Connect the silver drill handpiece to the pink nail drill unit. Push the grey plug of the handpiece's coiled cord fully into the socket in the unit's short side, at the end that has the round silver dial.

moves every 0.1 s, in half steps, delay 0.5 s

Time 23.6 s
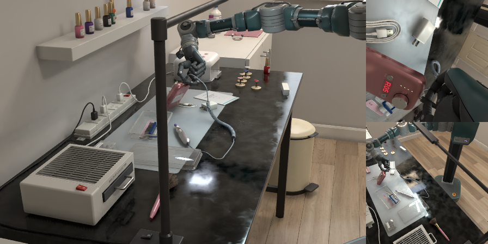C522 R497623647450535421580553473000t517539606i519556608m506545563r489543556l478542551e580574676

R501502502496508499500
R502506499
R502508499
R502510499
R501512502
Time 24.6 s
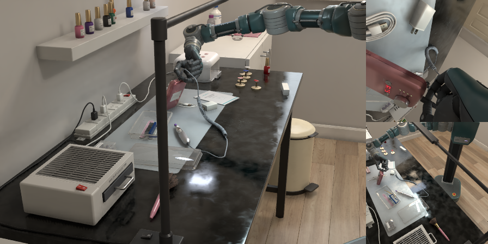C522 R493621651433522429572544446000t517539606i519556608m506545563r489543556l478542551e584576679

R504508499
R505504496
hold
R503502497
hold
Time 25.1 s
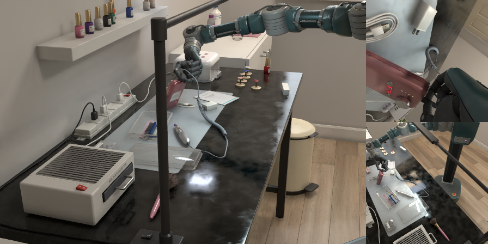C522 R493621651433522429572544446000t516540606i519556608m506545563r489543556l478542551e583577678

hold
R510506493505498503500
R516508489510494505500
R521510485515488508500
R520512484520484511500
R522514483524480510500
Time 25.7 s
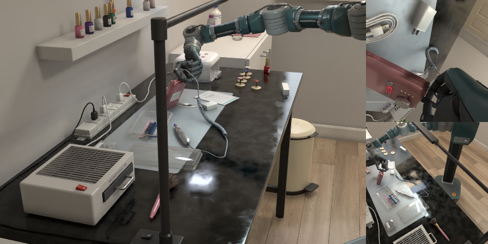C522 R493621651433522429572544446000t517540606i519556608m506545563r489543556l478542551e583576678

R522516483528478508500
R520516484529476506500
R518514484530476504500e489490493
R517514487530476502500
R515514487529476500500
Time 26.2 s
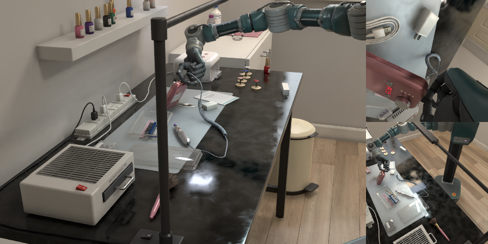C522 R496624648438526426572555458000t517540606i519556608m506545563r489543556l478542551e587574682

R516514489531476499500
R514512490533478499500
R512512490532478497500
R511514488532480497500
R512514490532480497500
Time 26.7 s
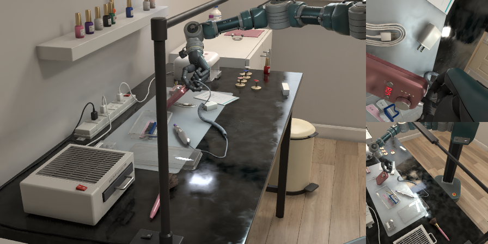C522 R501629644451542424575565488000t517540606i519556608m506545563r489543556l478542551e586572681

R512512490532480497500
R512514490534482496500
R512516490534484496500
R510516493534484494500
R510516493536486494500
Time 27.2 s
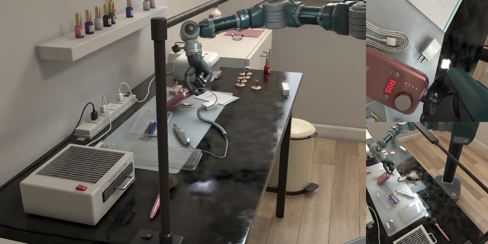C522 R505634642467564431575562522000t517540606i519556608m506545563r489543556l478542551e583571678

R510518491536486495500
R510518491537488497500
R508520493537490497500
R508522493537490499500e470500463
R508524493537492499500
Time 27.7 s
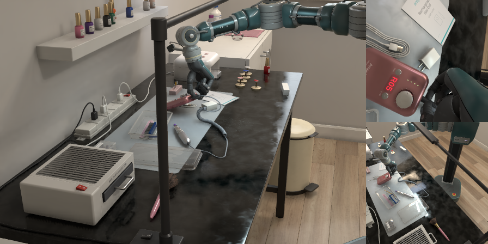C522 R508639641480584450571548552000t517540606i519556608m506545563r489543556l478542551e578571673

R507526494536494502500
R507528496533496505500
R507526496529496508500
R505522496522498510500
R503518497515500510500
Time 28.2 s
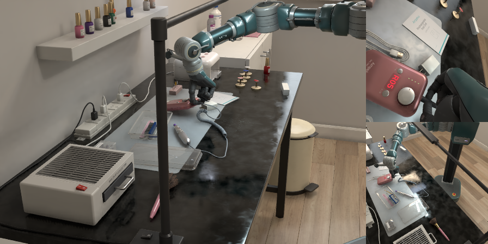C522 R510646640487597479565524572000t517540606i519556608m506545563r489543556l478542551e571571665

R504512499508500506500
R504506499505500503500
R504500499503500503500
hold
hold
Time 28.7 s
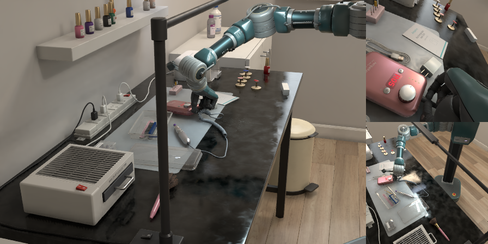C522 R510653640482598506562507579000t517540606i519556608m506545563r489543556l478542551e567574658

R502498499t505521485i506474478
Rt502508496i502489494
R502498499500500500500t500499500i500501500
Rt500499500
Rt500499500i500503500
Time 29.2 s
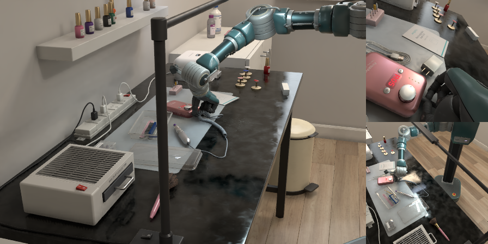C522 R511655640478597511562505579000t517539606i519556608m506545563r489543556l478542551e566575657

Rt500498500i500502500
Rt500494500i499506500m500499502r500499501l500499501
Rt500488500i498511499m500499505r500500503l500500503
Ri499508499m500498507r500499504l500499504
Rt500495500i499504500m500499507r501497505l502497504
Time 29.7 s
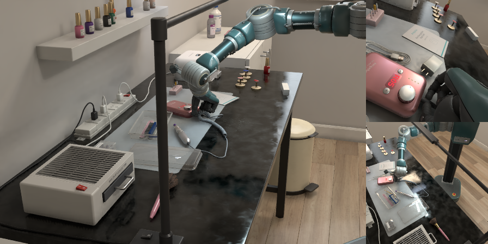C522 R510655640478597511562505579000t517537606i519558608m506545563r489543556l478542551e566575657

R504496499m500500506r500498506l501498505
R504490499t500501500r500499504
R505480496t500497500i500503500m500500503r500499503
R508468493499500502500t499491501i499509500r500500502l501500502
R512458492499500504500t498486506i498514505m500500501
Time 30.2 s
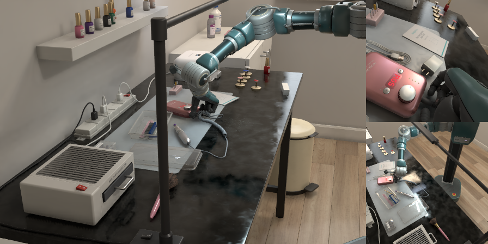C522 R510655640478597511562505579014t517526606i517567607m506543569r490543560l478541554e566575657

R516448489498500509500r500500501
R519440486498500513500t499493504
R521442485496502516500
R521450485494502516500
R517464489496500514500
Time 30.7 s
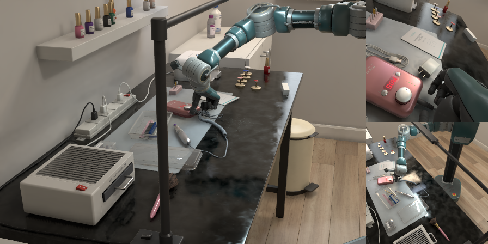C522 R512649639477597510561506579025t516519608i516575609m506543574r490540566l479539559e568572660

R512476492498500509500
R507486496
hold
hold
hold
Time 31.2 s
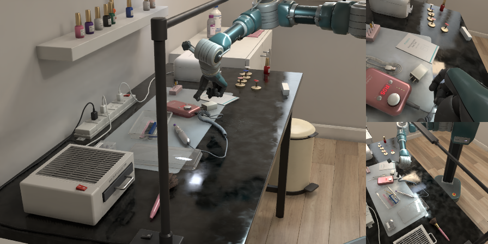C522 R516636636465593507561516578036t515512612i515582613m506543574r490540566l479539560e572568667

hold
hold
hold
hold
hold
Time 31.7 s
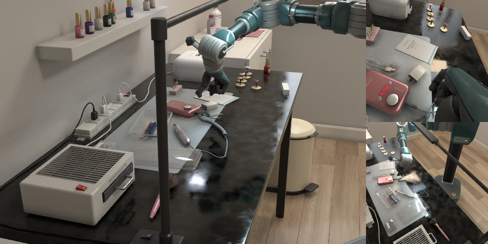C522 R516634636463593507560518578035t515512612i515582613m506543574r490540566l479539560e574567668

hold
hold
hold
hold
hold
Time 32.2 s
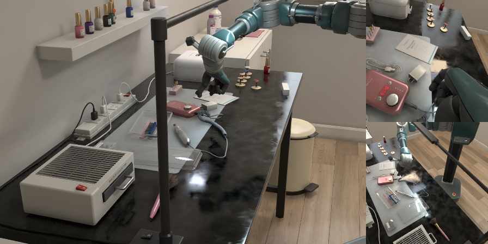C522 R516634636463593507560518578035t515512612i515582613m506543574r490540566l479539560e573567668

done
